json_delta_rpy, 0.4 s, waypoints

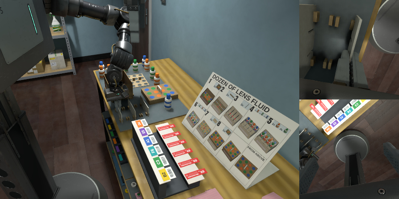R 521 -82 562, 0 0 -100, 0 -100 0, 110. L 363 218 60, 0 0 -100, -89 -45 0, 3. Base. Camera 599 -632 730, -7 81 -58, 100 9 1

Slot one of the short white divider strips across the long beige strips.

{"right": {"position": {"x": -0.1, "y": 0.1, "z": 0.1}}, "left": {"position": {"x": 0.0, "y": 0.2, "z": 11.8}, "grip": 0.00}}
